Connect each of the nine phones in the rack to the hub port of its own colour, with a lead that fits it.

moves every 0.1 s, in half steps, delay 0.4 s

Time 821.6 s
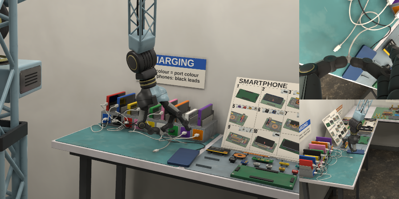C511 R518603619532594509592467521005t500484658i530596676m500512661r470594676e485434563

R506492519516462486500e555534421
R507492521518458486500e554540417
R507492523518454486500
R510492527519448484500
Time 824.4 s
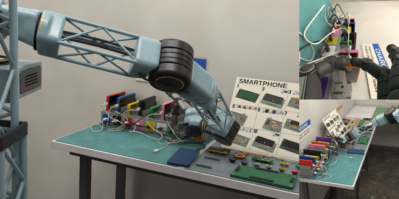C511 R530598661435502576505400506005t500484658i530596676m500512661r470594676e519532530

R498498502
R499498504
R501500506e499492516
R502502508e499490525
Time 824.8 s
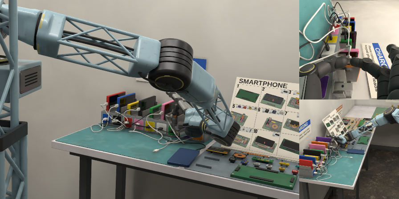C511 R530598661436501577505400505005t500484658i530596676m500512661r470594676e519532530

R502500512500498500500e495490526
R502498510e497494523
R502498508e497494517
R501498504
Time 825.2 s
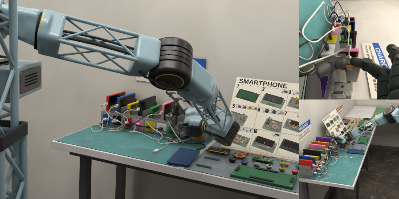C511 R530598662436501577505400506005t500484658i530596676m500512661r470594676e518531533

hold
hold
R500502502
Re497492515
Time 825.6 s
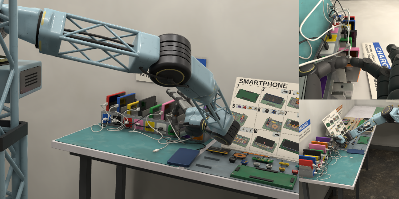C511 R531597663436501576505400506005t500484658i530596676m500512661r470594676e518529536

hold
R499500504e497492517
Re498494519
R501500504
R501498504e497494515
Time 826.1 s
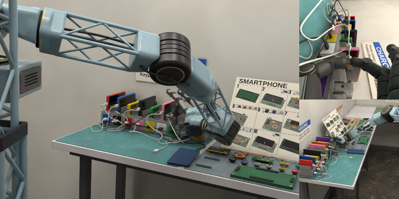C511 R531598664436501577505400506005t500484658i530596676m500512661r470594676e518528538

R501500504e496492519
R501500506e497500513
R501500506
hold
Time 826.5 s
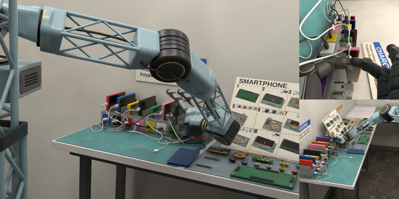C511 R531598664436501577505400506005t500484658i530596676m500512661r470594676e518526541

hold
hold
hold
R501498504
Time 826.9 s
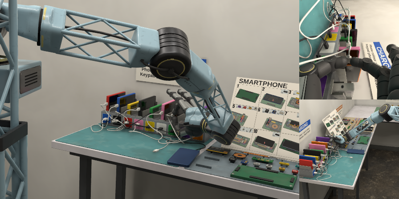C511 R531598665436502577505400506005t500484659i530596676m500512661r470594676e517525542

R501498506
R502498508
hold
R504500507
hold
R504500507
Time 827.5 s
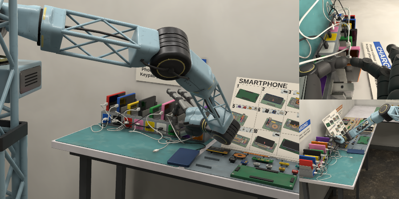C511 R531598665436502577505400507005t500484658i530596676m500512661r470594676e517525542

hold
hold
R504500507
hold
R504500509
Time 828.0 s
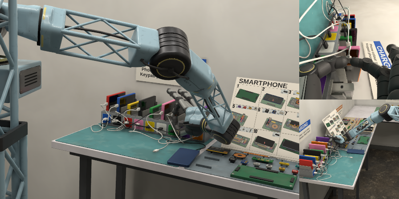C511 R531598665436502577506400507005t500484658i530596676m500512661r470594676e517525542

hold
R504500509
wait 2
Rt500512492i500502499m500480488r500503499
R503500505t500506495i500513492m500490493r500513493
Rt500499498i500517490m500501498r500524485
R501500504t500496499i500522486m500506499
Rt500496500i500516489m500507500r500515490
R502502502t500495501i500512490m500505501r500508495
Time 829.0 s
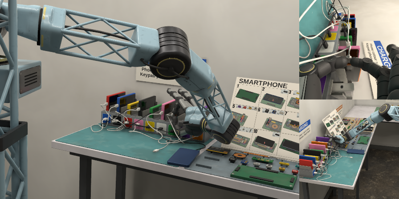C511 R531598665437502577506400508005t500484658i530599675m500512661r470598674e517525542

R500502498r500506496
R497504496r500504497
R495504495505502497500t500497500
R491504494507510496500
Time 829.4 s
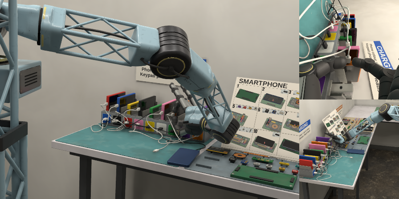C511 R531597666436502577506400507013t500481658i530621660m500518660r470621660e517524543

R489502494510514498500
R489502496508514500500
R490500500506510499500
R492500500504508499500t500502500
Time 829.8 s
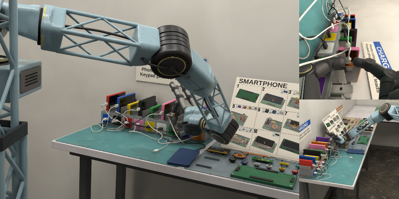C511 R530598665438502578504400505015t500479658i530624657m500518660r470625657e518524541

hold
hold
R498498500
hold
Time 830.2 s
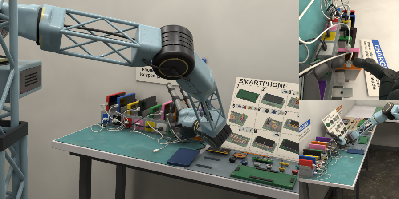C511 R528598665446498584503400499017t500478658i530624657m500518660r470625657e520523533

hold
hold
R500498500t500501500m500499500
R498496500t500505500m500495500
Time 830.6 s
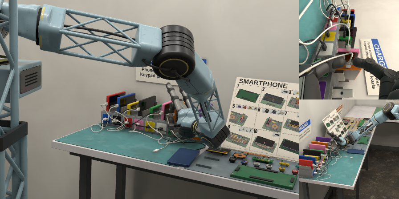C511 R527598665446497584504400499015t500480658i530624657m500518660r470625657e520523532

hold
Rm500495500
R500498500t500501499i500500501m500497499r500499500
Rt500505497i500497503m500491495r500496503
R500498502t500508495i500493506m500487492r500493506
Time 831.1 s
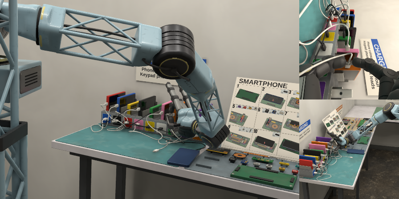C511 R527597665446497584504400499009t500483658i530624657m500515660r470625657e520523532

R501500504t500508496i500493506m500488494r500492506
R503500505i500492506m500490495r500492506
R504500507i500492506r500492506
R504500511i500492506r500492505e499514504
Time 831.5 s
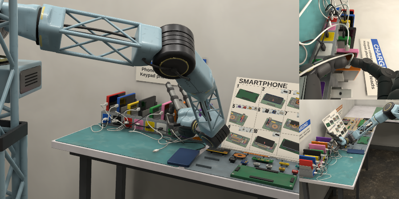C511 R527597665446497584504400499003t500484657i530622659m500511659r470621660e520523532

R505502513i500492505m500490495r500492505e497514507
R507500513i500492505r500492505
R505500515t500506498i500492505m500491496r500492505
R506500517i500492505r500492505
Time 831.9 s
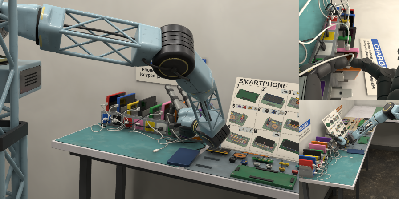C511 R528597665446498584504400499003t500485657i530614666m500511658r470613666e520523533

R508500519i500492504r500492504
Ri500495502m500490496
R508498519t500507497i500497501m500489495r500496502
Rt500508497i500497501m500488495r500497501
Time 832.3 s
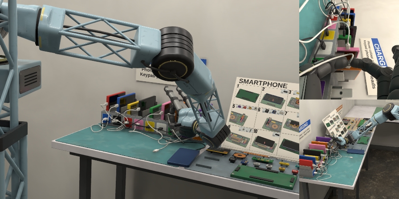C511 R528598666446497584504400499003t500485656i530603673m500511658r470602673e519525533

Rm500487495
Rt500508497m500487495r500499500
R507498515t500505498i500507497m500491497r500508496
R505498513t500499500i500520489m500500501r500517491
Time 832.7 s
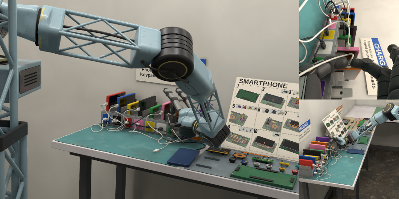C511 R528598666446497584504400499003t500485656i530596675m500511657r470595676e519525534

R504500511t500496502i500518489m500506503r500525485
R502500510t500495502i500517488m500507503r500517489
R499500506i500514489m500506502r500515489
R497500496t500497501i500510492
R498500492m500501500
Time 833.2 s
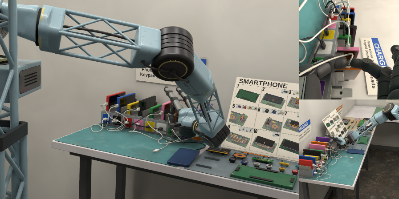C511 R528598666447497585504400499007t500483657i530611668m500513658r470610668e519525533

R499500494m500499500
R502500491t500501500
R507500484
R515500472
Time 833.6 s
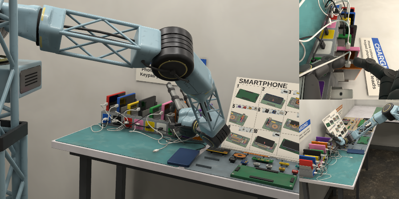C511 R528598667446497584504400499017t500479658i530624658m500519660r470624658e519525534

R519500465
R521500465
R518500470e504506479
R510500481e503508485
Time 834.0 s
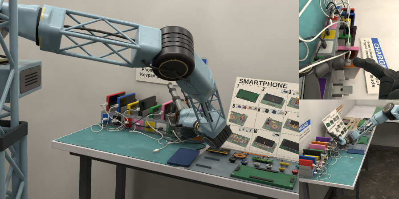C511 R530598663446497584504400499015t500479658i530624657m500518660r470624657e520524532

Re501504496
hold
hold
hold
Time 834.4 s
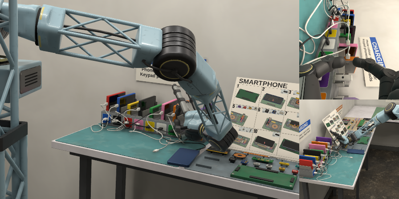C511 R534598657446497584504400499015t500480658i530624657m500518660r470624657e520524528

Re500486518
R498500500e500478531
Re499474535
Re498474537
Re496472538
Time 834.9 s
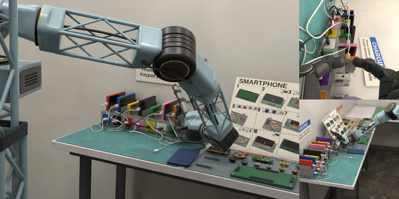C511 R534598657446497584504400499015t500480658i530624657m500518660r470624657e520524528

Re494474540
Re493476542
Re492478539
R500496490
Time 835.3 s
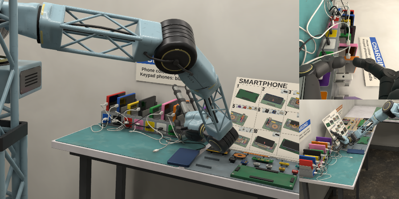C511 R534598657446497584504400499015t500480658i530624657m500518660r470624657e520517537

R501490477502500498500
R505486466499506488500
R502486463495512475500
R501484457490518461500
